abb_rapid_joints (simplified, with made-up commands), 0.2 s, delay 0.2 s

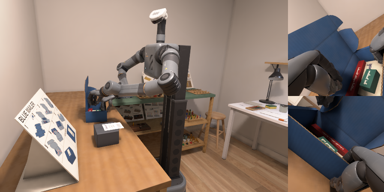R joints 43 50 -95 118 -6 -73 107, 441 -67 18, 12 0 -99, 99 0 12, 0, tips 17 39 123, 24 52 124, 6 52 124, -13 53 120. L joints 23 62 -56 120 27 -19 29, 520 72 122, 26 -30 -92, -59 70 -40, 0, tips 17 -41 123, 24 -52 125, 6 -50 124, -13 -52 121. Torso joints 750. Base. Camera 520 1146 452, -29 -92 -25, -95 29 4
T_ROB_R: MoveAbsJ [42.9,50.2,-95.4,118.2,-6.2,-73.1,107.5], v10, fine, tool0;
T_ROB_R: g_MoveTo 0.0;
T_ROB_R: Set_thumb [16.5,38.8,122.7];
T_ROB_R: Set_index [23.9,52.1,124.4];
T_ROB_R: Set_middle [5.6,52.2,123.6];
T_ROB_R: Set_ring [-13.1,52.8,119.8];
T_ROB_L: MoveAbsJ [23.4,62.1,-56.3,119.5,27.2,-19.3,28.6], v10, fine, tool0;
T_ROB_L: g_MoveTo 0.0;
T_ROB_L: Set_thumb [16.7,-40.5,123.2];
T_ROB_L: Set_index [23.9,-52.1,125.0];
T_ROB_L: Set_middle [5.6,-49.8,124.5];
T_ROB_L: Set_ring [-13.0,-51.8,121.1];
Set_torso [749.8];
Set_base [0.0,0.0,0.0];

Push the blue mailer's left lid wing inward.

T_ROB_R: MoveAbsJ [42.5,49.0,-96.1,115.5,-5.5,-71.7,107.5], v60, fine, tool0;
T_ROB_R: g_MoveTo 0.4;
T_ROB_R: Set_thumb [20.8,64.8,110.8];
T_ROB_R: Set_index [23.0,37.4,117.6];
T_ROB_R: Set_middle [5.6,45.6,120.1];
T_ROB_R: Set_ring [-13.2,51.5,119.3];
T_ROB_L: MoveAbsJ [11.5,42.2,-45.6,117.6,4.6,-38.0,37.7], v400, fine, tool0;
T_ROB_L: g_MoveTo 0.2;
T_ROB_L: Set_thumb [17.5,-44.2,122.2];
T_ROB_L: Set_index [23.9,-49.7,123.5];
T_ROB_L: Set_middle [5.6,-49.5,124.3];
T_ROB_L: Set_ring [-13.5,-52.5,121.1];
